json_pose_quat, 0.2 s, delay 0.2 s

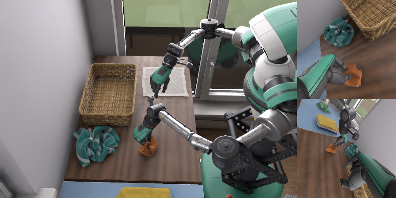R 529 -77 171, 6 7 -100, 64 77 9, 25, tips 15 19 124, 15 75 126, 6 43 74, -10 40 66, -21 39 60. L 589 127 63, -31 -4 -95, -94 -14 31, 0, tips 14 -37 125, 16 -55 126, 6 -45 63, -10 -43 56, -22 -42 51. Base. Camera 558 892 1141, 2 -69 -72, -100 -3 0
{"right": {"position": [0.529, -0.077, 0.171], "rotation": [0.015, 0.340, 0.939, 0.041], "gripper": 0.025, "thumb": [0.015, 0.019, 0.124], "index": [0.015, 0.075, 0.126], "middle": [0.006, 0.043, 0.074], "ring": [-0.010, 0.040, 0.066], "little": [-0.021, 0.039, 0.060]}, "left": {"position": [0.589, 0.127, 0.063], "rotation": [0.116, 0.748, -0.645, -0.106], "gripper": 0.000, "thumb": [0.014, -0.037, 0.125], "index": [0.016, -0.055, 0.126], "middle": [0.006, -0.045, 0.063], "ring": [-0.010, -0.043, 0.056], "little": [-0.022, -0.042, 0.051]}, "base": [0.000, 0.000, 0.000]}

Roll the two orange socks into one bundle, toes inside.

{"right": {"middle": [0.006, 0.043, 0.075], "little": [-0.021, 0.039, 0.059]}, "left": {"position": [0.602, 0.129, 0.045], "rotation": [0.145, 0.771, -0.607, -0.126], "thumb": [0.017, -0.057, 0.117], "index": [0.020, -0.035, 0.117], "middle": [0.006, -0.045, 0.062], "little": [-0.021, -0.042, 0.051]}}
